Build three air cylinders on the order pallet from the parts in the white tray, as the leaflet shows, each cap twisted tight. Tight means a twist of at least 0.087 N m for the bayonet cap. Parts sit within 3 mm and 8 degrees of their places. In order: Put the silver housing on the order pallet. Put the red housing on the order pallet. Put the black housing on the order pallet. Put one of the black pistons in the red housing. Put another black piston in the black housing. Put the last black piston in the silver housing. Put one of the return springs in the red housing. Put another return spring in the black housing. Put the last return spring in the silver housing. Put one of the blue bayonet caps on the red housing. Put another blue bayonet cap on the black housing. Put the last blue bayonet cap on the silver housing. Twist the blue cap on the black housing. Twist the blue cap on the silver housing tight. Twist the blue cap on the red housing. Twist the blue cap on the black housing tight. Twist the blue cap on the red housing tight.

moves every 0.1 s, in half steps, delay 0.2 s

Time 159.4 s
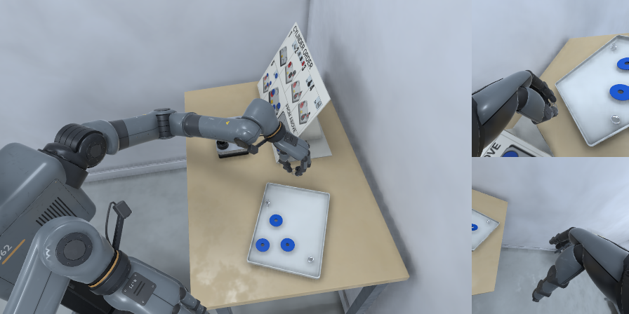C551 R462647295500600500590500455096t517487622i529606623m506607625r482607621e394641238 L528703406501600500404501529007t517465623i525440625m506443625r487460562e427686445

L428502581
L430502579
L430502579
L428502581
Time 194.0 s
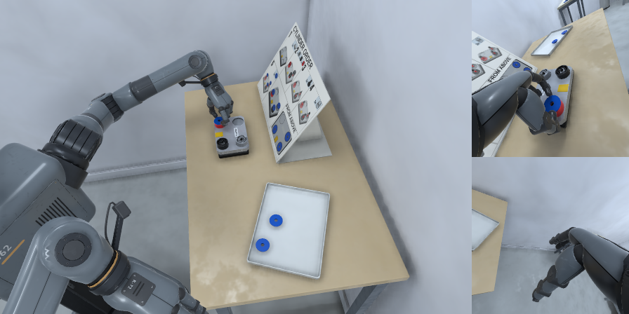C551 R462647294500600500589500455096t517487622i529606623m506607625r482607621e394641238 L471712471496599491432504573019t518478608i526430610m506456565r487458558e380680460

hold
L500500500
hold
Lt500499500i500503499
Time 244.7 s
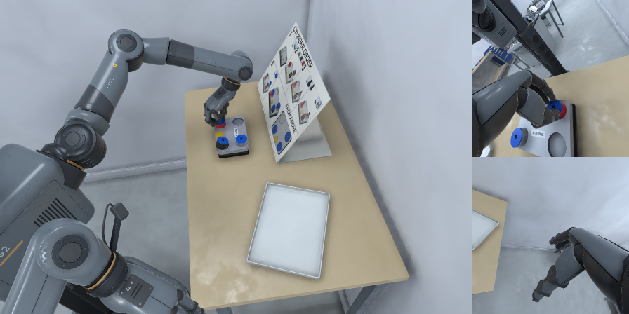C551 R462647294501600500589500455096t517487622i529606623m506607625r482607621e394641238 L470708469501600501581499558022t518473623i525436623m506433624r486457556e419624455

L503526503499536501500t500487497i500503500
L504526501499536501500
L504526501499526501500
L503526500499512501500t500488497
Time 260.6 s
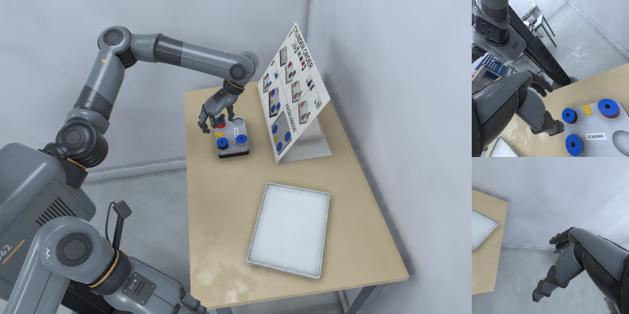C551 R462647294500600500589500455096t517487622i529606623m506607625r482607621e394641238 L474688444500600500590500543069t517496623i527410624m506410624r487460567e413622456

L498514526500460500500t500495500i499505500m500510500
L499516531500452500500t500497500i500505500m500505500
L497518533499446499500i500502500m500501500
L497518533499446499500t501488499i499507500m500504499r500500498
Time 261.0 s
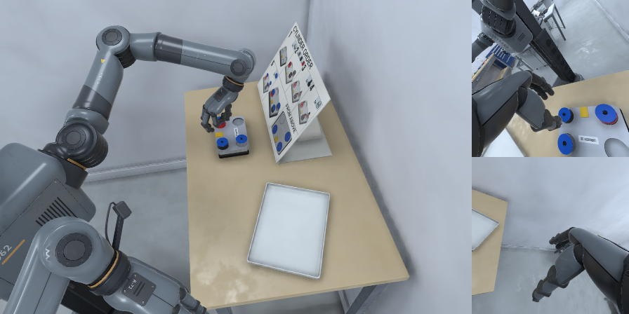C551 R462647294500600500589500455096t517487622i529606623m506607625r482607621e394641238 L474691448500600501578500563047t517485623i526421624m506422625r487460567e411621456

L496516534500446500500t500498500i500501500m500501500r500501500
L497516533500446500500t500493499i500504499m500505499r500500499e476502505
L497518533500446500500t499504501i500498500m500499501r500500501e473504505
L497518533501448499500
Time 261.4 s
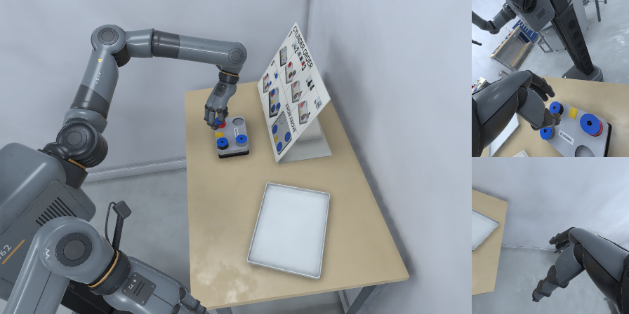C551 R462647294500600500589500455096t517487622i529606623m506607625r482607621e394641238 L473695456499600500545500589038t517479623i526426624m506425624r487460566e406621457

L496516531501448499500
L496516531499446499500t500502500m500499500
L497516533499446499500
L499516531500450500500
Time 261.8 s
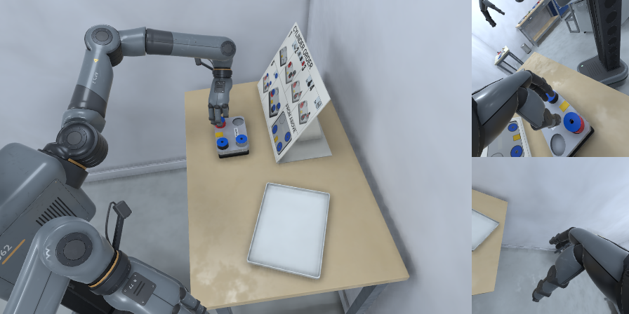C551 R462647294500600500589500455096t517487622i529606623m506607625r482607621e394641238 L472698462500600501511499599041t516482624i526424624m506424625r487460567e402621458

L497514524500462500500
L496510516501472499500
L499504507501486499500
L499500501500496500500
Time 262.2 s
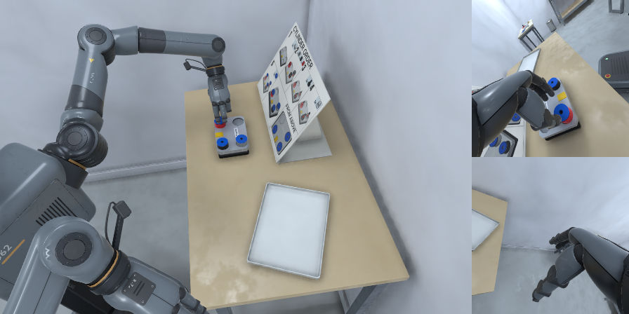C551 R462647295500600500589500455096t517487622i529606623m506607625r482607621e394641238 L472702469500600500473500596042t516483624i526424624m506424625r487460567e396620458

hold
hold
L496510499t500499500m500501500
L491522498i500501500
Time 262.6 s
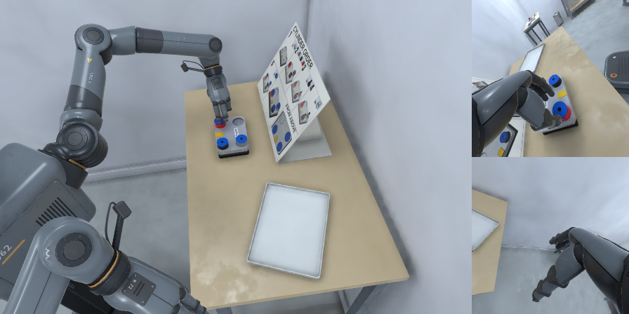C551 R462647294500600500589500455096t517487622i529606623m506607625r482607621e394641238 L472702469500600500469500595042t516483624i526424624m506424625r487460567e396620458

L493522499
L496516499
L499512499
L501508499
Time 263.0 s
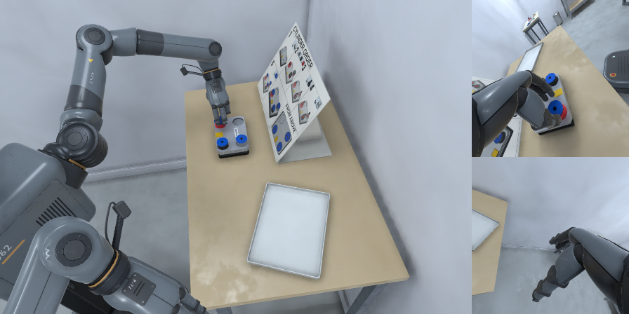C551 R462647294500600500589500455096t517487622i529606623m506607625r482607621e394641238 L470706469500600500469500595041t517482624i526425624m506425625r487460567e396620458

hold
hold
Lt500497500i500502500m500503500
Lt500495500i500504500m500505500
Li500504500m500505500
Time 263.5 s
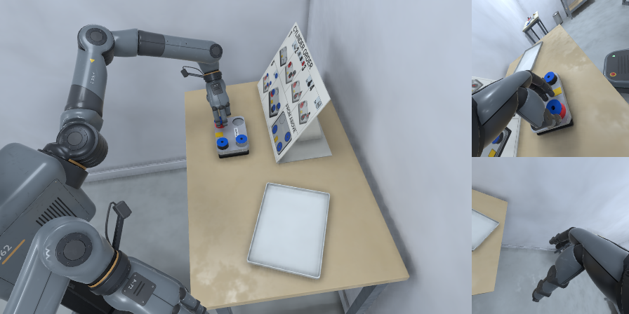C551 R462647294500600500589500455096t517487622i529606623m506607625r482607621e394641238 L470708469500600500469500595040t517482624i526425624m506425625r487460567e397620458

Lt500496500i500504500m500505500
Lt500496500i500504500m500504500
Lt501495499i500502500m500503499
Lt502483496i499508498m500508497r500500498
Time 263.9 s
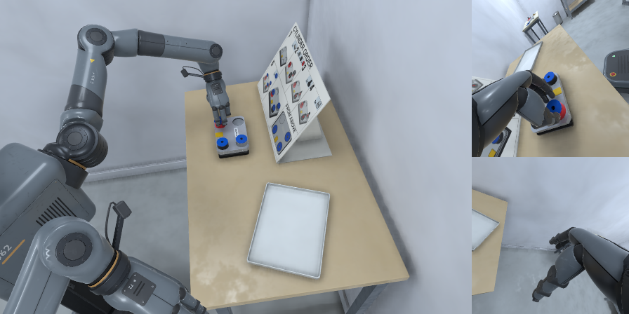C551 R462647294500600500589500455096t517487622i529606623m506607625r482607621e394641238 L470707469500600500469500595031t517477624i526430624m506430625r487460567e397620458

Lt500498500i500501500m500502500r500499500
Lt500493498i500504499m500504499r500500498
Lt499508502i500497501m500496501r500500501
hold
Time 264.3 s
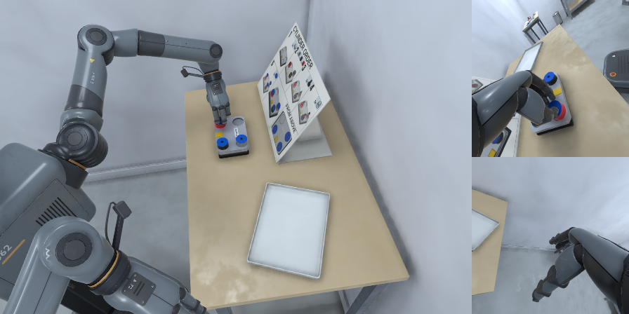C551 R462647294500600500589500455096t517487622i529606623m506607625r482607621e394641238 L470707469500600500469500595015t518467622i525435624m506436624r487459566e397620458

hold
L500502500m500499501
L501502499
L503504500
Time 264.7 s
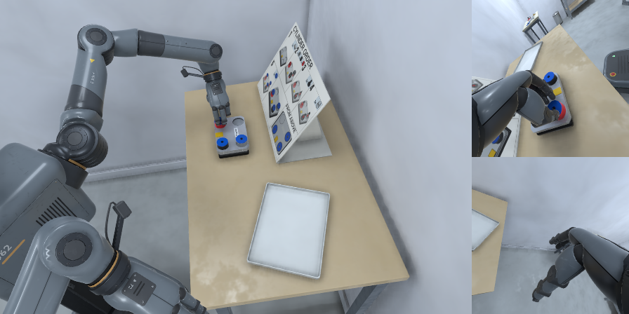C551 R462647294500600500589500455096t517487622i529606623m506607625r482607621e394641238 L470707469500600500469500595023t517473623i525433624m506433624r487460566e397620458

L500504503
L497504503
L496506502
L496504502
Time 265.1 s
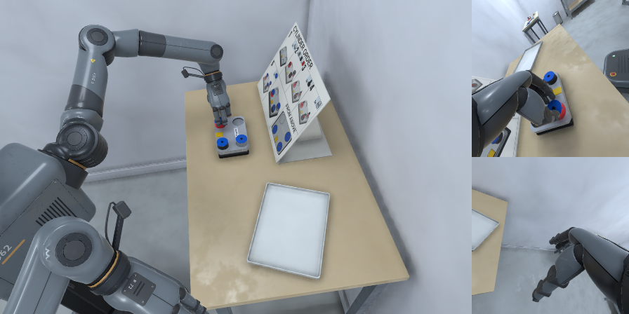C551 R462647294500600500589500455096t517487622i529606623m506607625r482607621e394641238 L471708469500600500469500595024t517473624i525433624m506433625r487460566e398621458

L496504499
hold
L500506497
L501506499
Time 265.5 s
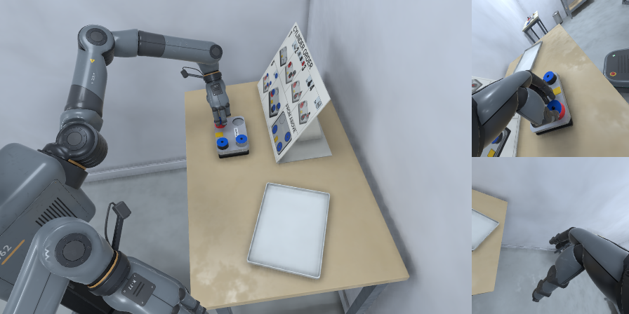C551 R462647294500600500589500455096t517487622i529606623m506607625r482607621e394641238 L470708469500600500469500595024t516473623i525433624m506433625r487460566e397620458

L503504500t501500500
L501504501
Lt501500500
L499504501
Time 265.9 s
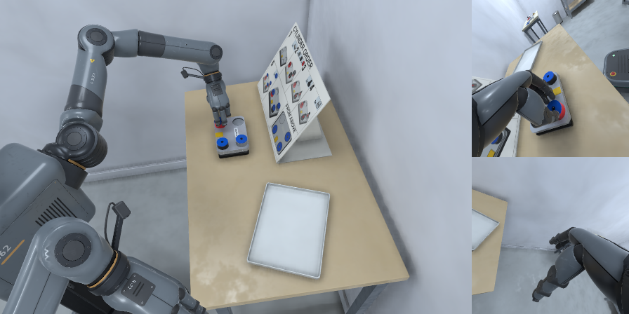C551 R462647294500600500589500455096t517487622i529606623m506607625r482607621e394641238 L471708469500600501469499595024t517474623i525433624m506433625r487460566e398621458

Lm500500499
hold
hold
L500498500
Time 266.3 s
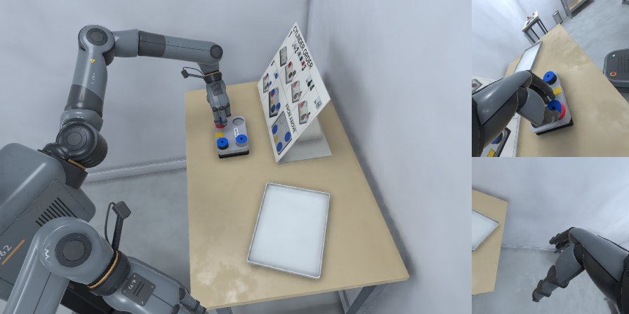C551 R462647294500600500589500455096t517487622i529606623m506607625r482607621e394641238 L470708469500600500469500595024t517474623i525433624m506433624r487460566e398621458

L499496501t500504500i500496500m500496500
Lt500508500i501493500m500493500
Lt500506500m500494501
L499498499
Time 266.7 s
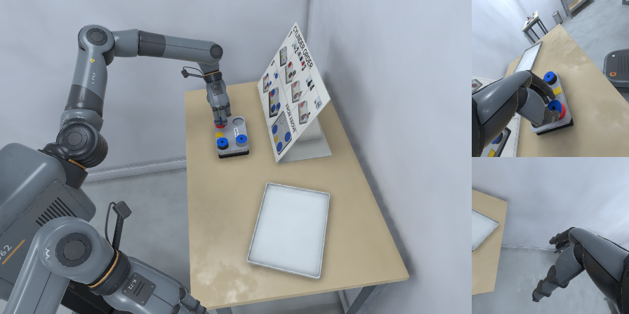C551 R462647294500600500589500455096t517487622i529606623m506607625r482607621e394641238 L470708469500600500469500595026t517474623i525432624m506432624r487460566e397620458

hold
L500500503
L502500504
L503502503
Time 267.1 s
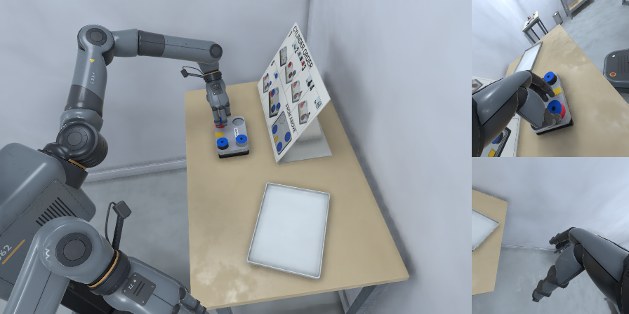C551 R462647294500600500589500455096t517487622i529606623m506607625r482607621e394641238 L470708469500600500469500595038t517480623i526426624m506426625r487460566e397620458

L501506501
hold
hold
Lt500497500i500502500m500503500
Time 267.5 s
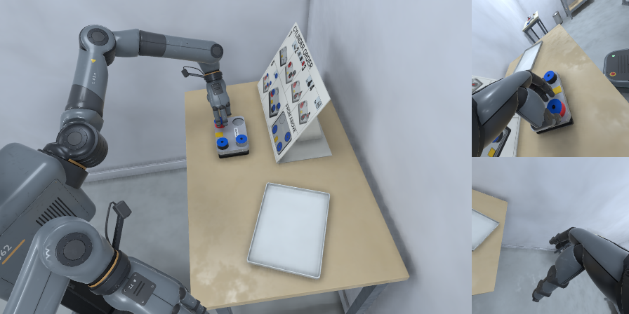C551 R462647294500600500589500455096t517487622i529606623m506607625r482607621e394641238 L471709470500600500469500595038t517480623i526426624m506426625r487460566e398621458

Lt500494500i500504500m500505500
Li500504500m500505500
Lt500496500i500504500m500505500
Lt500501500i500504500m500501500
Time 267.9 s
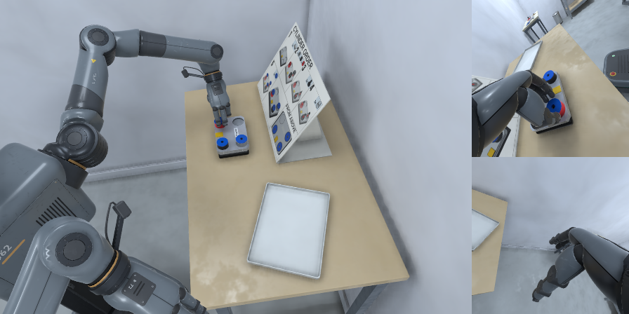C551 R462647294500600500589500455096t517487622i529606623m506607625r482607621e394641238 L471709470500600500469500595031t517477623i526429624m506429625r487460566e398621458

Lt500495499i500502500m500504499
Lt500494499r500500499
Lt500493499i500502500m500504499r500500498
Lt500494499i500502499m500504498
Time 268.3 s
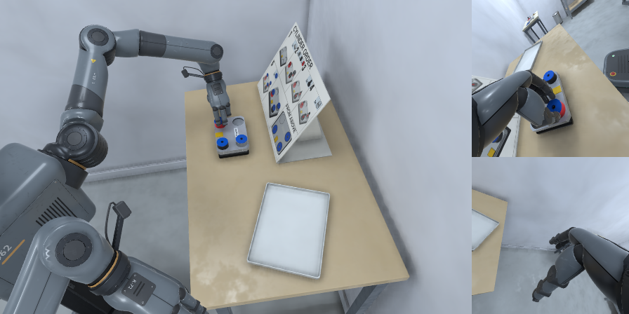C551 R462647294500600500589500455096t517487622i529606623m506607625r482607621e394641238 L471708469500600500469500595027t517475623i525432625m506431625r487460566e398621458

Lt500495499i500502499m500504499r500500498
Lt500495499i500502500m500504499r500500498
Lt501494499i500502500m500505499r500500498
L499502501500502500500t501493499r500499498
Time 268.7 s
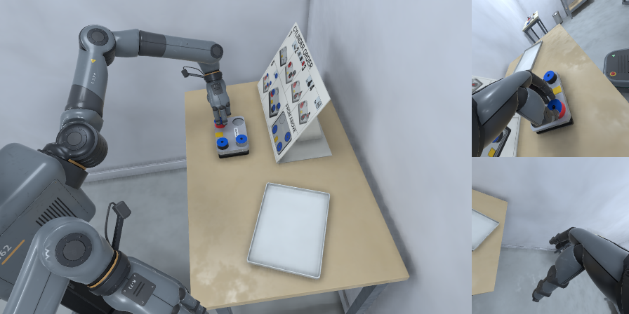C551 R462647294500600500589500455096t517487622i529606623m506607625r482607621e394641238 L471708470500600500469500595022t517472623i525434624m506432625r487460564e398621458

L499508501500516500500t501492498i500502499m500506498r500499498
L500512500500532500500t501492498i500503499r500499498
L500514500500538500500t501491497m500507497r500500497
L499514501500538500500t500492498m500506498r500500497
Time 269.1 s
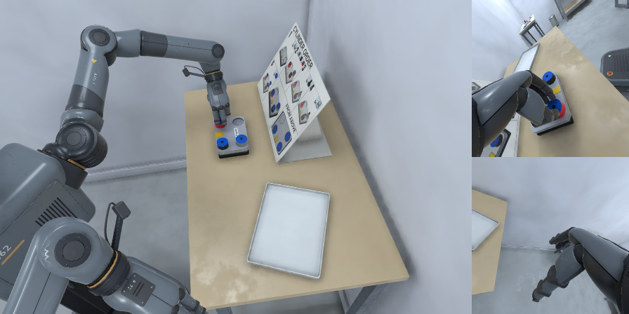C551 R462647294501600500589500455096t517487622i529606623m506607625r482607621e394641238 L471708470500600500477500597021t517471623i525435624m506432625r487459561e399621458

L499516501500538503500i500502500
L500516503500536503500r500499498
L500516503499524501500
hold
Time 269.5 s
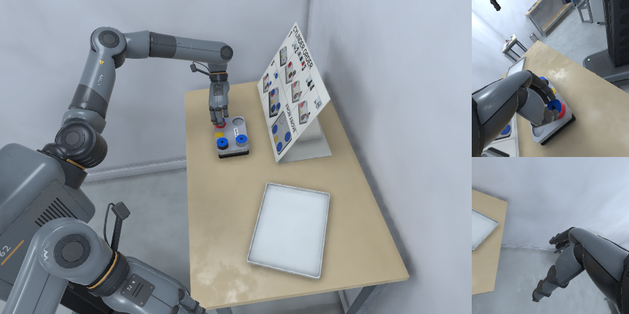C551 R462647294501600500589500455096t517487622i529606623m506607625r482607621e394641238 L470708469500600500505500600021t516472623i525435624m506433625r487458558e405623458

L500516503501502501500
hold
hold
L500516503499502501500
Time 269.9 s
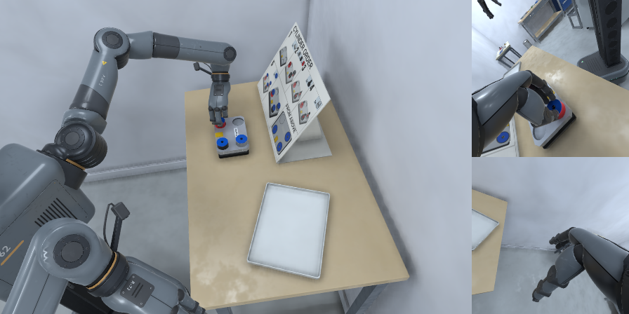C551 R462647294501600500589500455096t517487622i529606623m506607625r482607621e394641238 L470708469501600501512499599021t516472623i525435624m506433625r486458557e408623458

L500518503499516501500
L500518503500532500500
L500518503501538501500t502493498i500501500r500499499
L500518503501538501500
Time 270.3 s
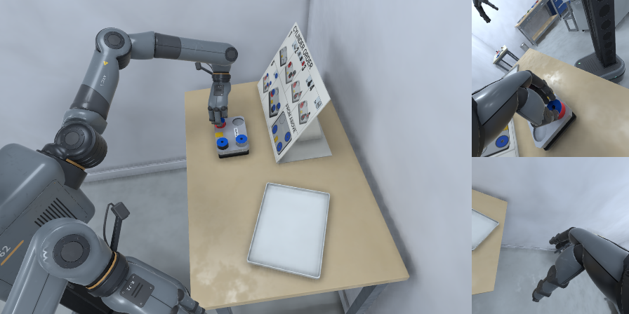C551 R462647294501600500589500455096t517487622i529606623m506607625r482607621e394641238 L470708470501600500520500598021t516472623i525436624m506433625r486458557e409624458

L500518503500524503500
Lt501491498
L500518503500502500500t501490498i500501500m500506498
Lt501489498i500502500
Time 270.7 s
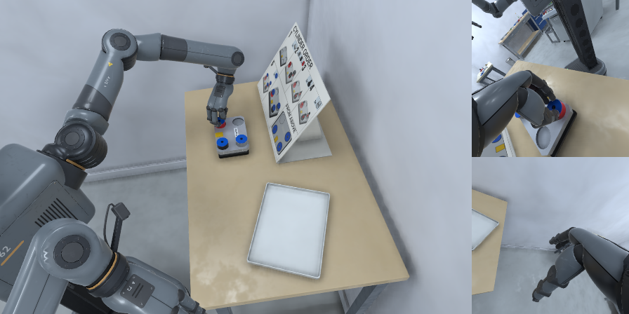C551 R462647294501600500589500455096t517487622i529606623m506607625r482607621e394641238 L470709469500600500540500592021t517472623i525436623m506433624r486457556e413624457

hold
L500518503500504503500
L500520503500516503500
L500520503499532501500t501491498i500501500m500505498
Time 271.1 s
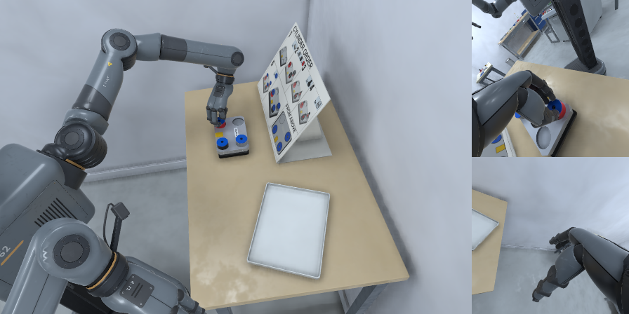C551 R462647294501600500589500455096t517487622i529606623m506607625r482607621e394641238 L470708469500600501541499591021t517472623i525436624m506433624r486457556e413624457

L500520503500538500500
L500518503500538500500t501492498
L500518503499524501500
hold
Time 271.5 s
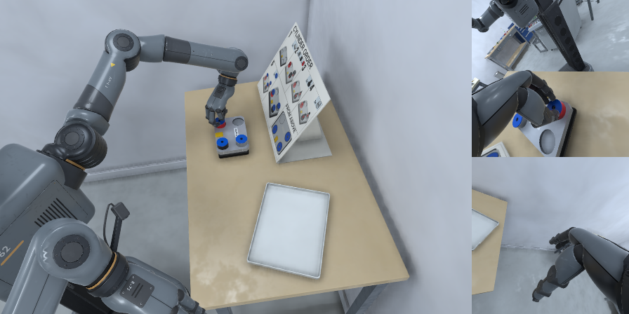C551 R462647294501600500589500455096t517487622i529606623m506607625r482607621e394641238 L470709470501600501560499580021t517472623i525436623m506433624r486457556e415625456

hold
L500518503500504500500
L500520503500518500500
L502520504499532501500
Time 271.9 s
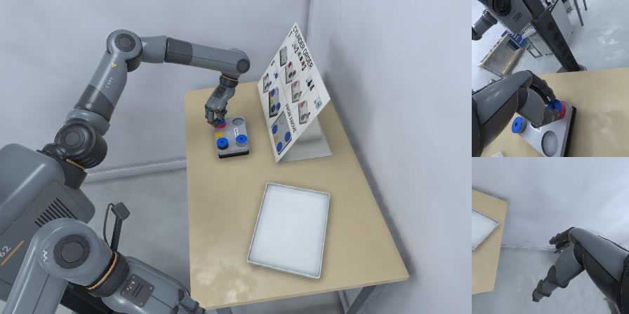C551 R462647294501600500589500455096t517487622i529606623m506607625r482607621e394641238 L470709470501600500565499576021t517472623i525436623m506433624r486457556e417625456

L502520504500538503500t500490498
L502520504500538503500m500505499
L502520504500524500500t499489498i500502500
L500520503500510500500m500506498
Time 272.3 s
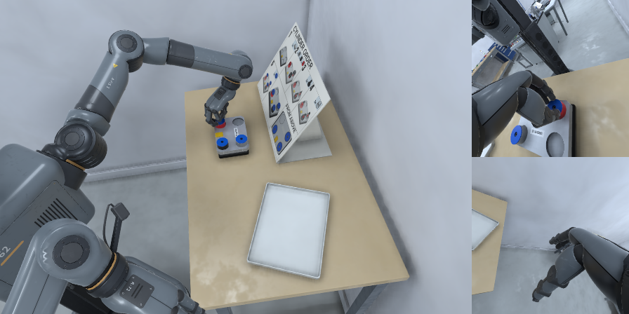C551 R462647294501600500589500455096t517487622i529606623m506607625r482607621e394641238 L470709470500600501582500557021t519472623i525436623m506433624r486457556e419625456

hold
L502520504499502501500t498491498i500501500
Lm500505499
Lt498492498m500504499
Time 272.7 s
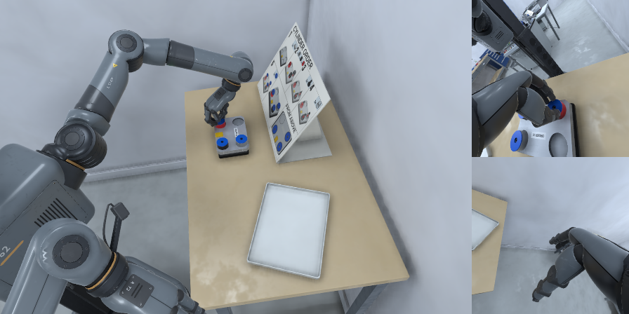C551 R462647294501600500589500455096t517487622i529606623m506607625r482607621e394641238 L470709470501600501584499554021t519472623i525436623m506433624r486457556e418625456

L500520503499504501500t499493498i500500501
L500520503499514501500
L502522504499526501500
L502524504500532500500t498494499i500499500
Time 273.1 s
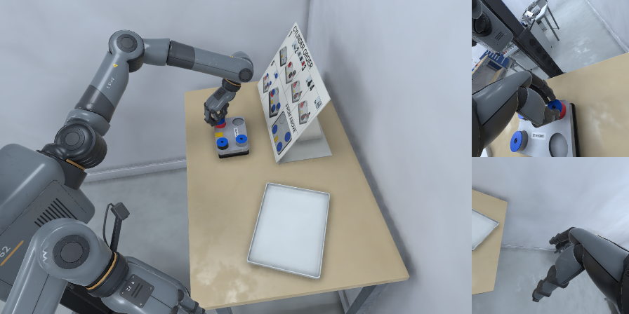C551 R462647294501600500589500455096t517487622i529606623m506607625r482607621e394641238 L470708470500600501587499550021t519472623i525436624m506434624r486457556e419625456

L502524504500532500500
L502524504499522501500m500503499
Lt498493498
Lt498491498i500501500m500505498
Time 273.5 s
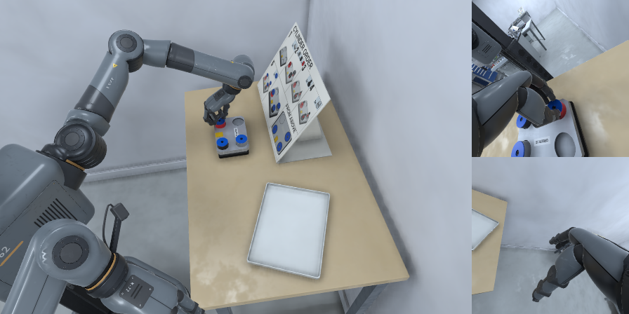C551 R462647294501600500589500455096t517487622i529606623m506607625r482607621e394641238 L470709470501600501594499533021t520472623i525436623m506434624r486457556e419625455

Lt498490498
L504506504500500500500t498488497i500502500m500506498
L502508504499500501500
L500510503
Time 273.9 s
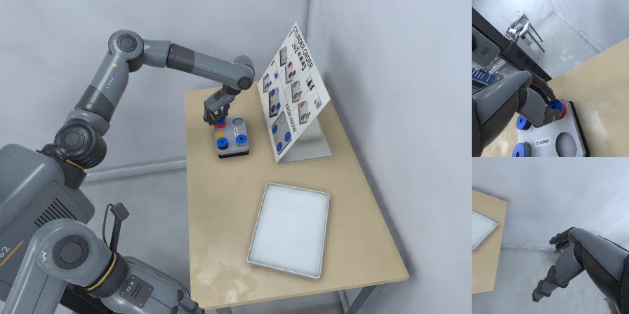C551 R462647294501600500589500455096t517487622i529606623m506607625r482607621e394641238 L471708470501600501595499532021t519472623i525435623m506433625r486457556e418625455

L497506500t500490498
L497502500500502500500t500491498i500502500
L500498500i500501500m500506498
L500494500t500492498m500505498
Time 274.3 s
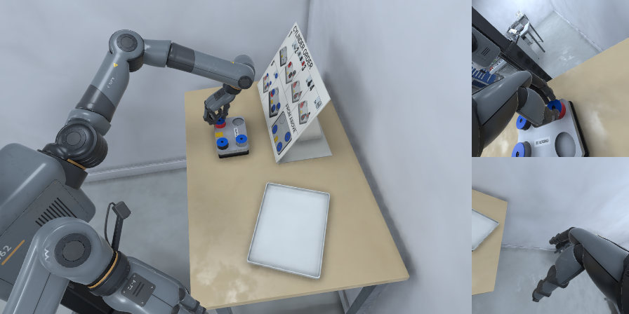C551 R462647294500600500589500455096t517487622i529606623m506607625r482607621e394641238 L470708470500600501595500532021t518472623i525436624m506433625r486457556e418625456

L500494500t500497499i500498500m500502499r500501502
Lt500504500i501493500m500497499r500501505
Lt500510501i501490501m500493500r500502508
Lt499510501r500501506
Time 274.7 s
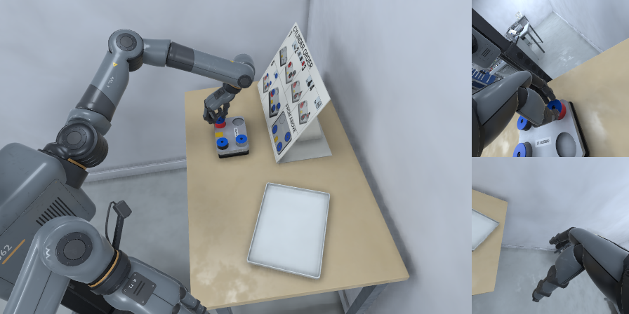C551 R462647294500600500589500455096t517487622i529606623m506607625r482607621e394641238 L470707470500600501595500531022t517471623i525433624m506432624r487458558e418624456

Lr500501505
Lt500503500m500498500r500501503
Li500499500
hold
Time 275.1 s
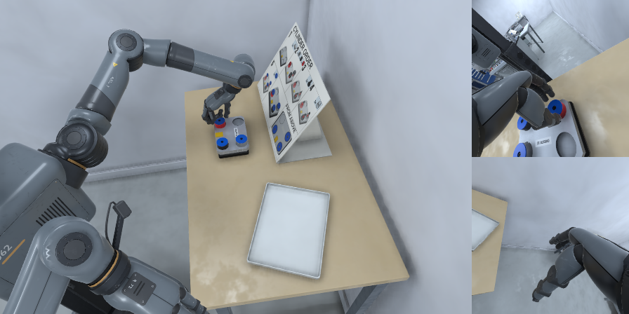C551 R462647294500600500589500455096t517487622i529606623m506607625r482607621e394641238 L471707470500600501595500531039t517481624i526426625m506426625r487459565e418624456

hold
L500498500
L500488500
L499478499
L499476499
L500480500
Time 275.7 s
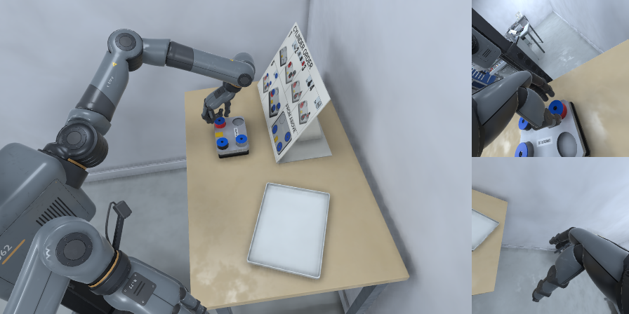C551 R462647294500600500589500455096t517487622i529606623m506607625r482607621e394641238 L471706470500600501595500531040t517482624i526425625m506425625r487460567e417624456

L500488500
hold
hold
L500482500t500502500i500498500m500498500
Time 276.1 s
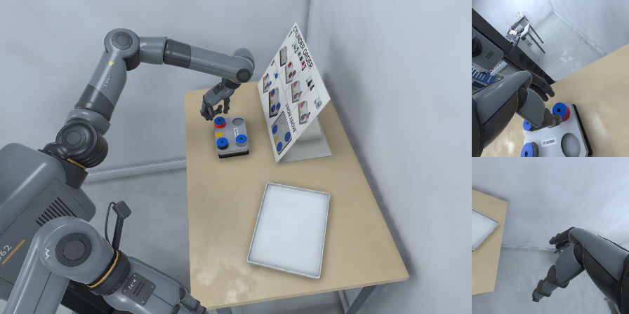C551 R462647294500600500589500455096t517487622i529606623m506607625r482607621e394641238 L470702470500600501595500531040t517482624i526425625m506425625r487460567e416624456

L500462500t500508500i501492500m500492500
L499448499t500513500i501487500m500487500
L499442499t500515500i501486500m500486500
L500452500m500490500
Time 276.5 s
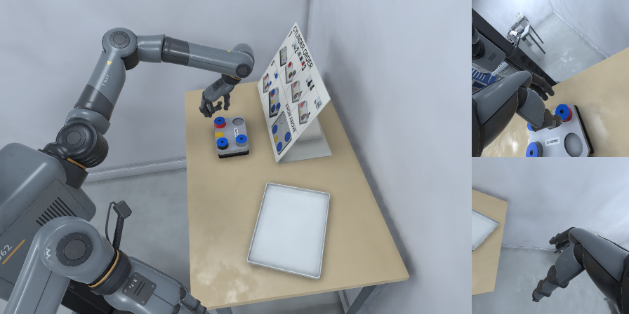C551 R462647294500600500589500455096t517487622i529606623m506607625r482607621e394641238 L471697470500600501595500531050t517486624i527420625m506420625r487460567e414623456

L500468500
L500484500
Li500499500
hold
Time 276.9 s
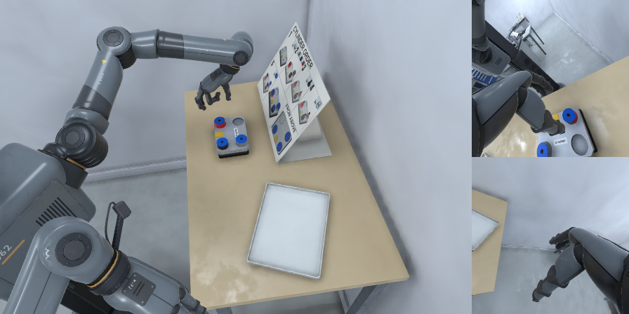C551 R462647294500600500589500455096t517487622i529606623m506607625r482607621e394641238 L470687470500600501595500531074t517499624i528408625m506408625r487460567e412622457

L500500500
hold
hold
hold
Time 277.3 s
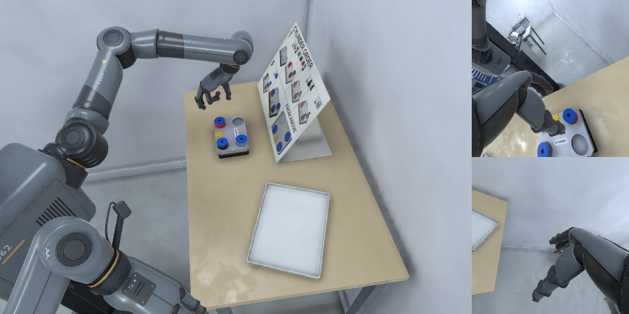C551 R462647294500600500589500455096t517487622i529606623m506607625r482607621e394641238 L470687470500600501595500531075t517499624i528408625m506407625r487460567e412622457

hold
hold
hold
